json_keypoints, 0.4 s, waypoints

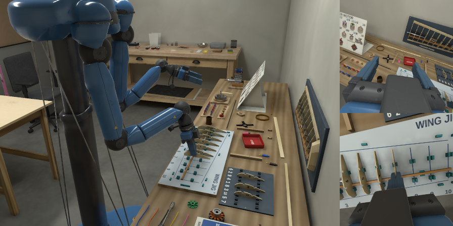R 432 -38 59, 25 -7 -97, -27 -96 0, 2. L 467 330 310, 94 0 -34, 0 -100 0, 94. Base. Camera 403 -1171 752, -7 92 -40, 100 6 -2
{"right": {"points": [402.1, -29.5, 174.6, 435.0, -26.8, 58.7, 429.0, -48.4, 58.6]}, "left": {"points": [354.4, 330.2, 351.0, 467.2, 273.0, 310.3, 467.3, 387.0, 310.3]}, "base": [0.0, 0.0, 0.000]}

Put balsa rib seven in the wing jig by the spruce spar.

{"right": {"points": [402.2, -30.5, 161.7, 435.0, -28.5, 45.8, 429.7, -48.2, 45.8]}, "base": [0.0, 0.1, 0.000]}
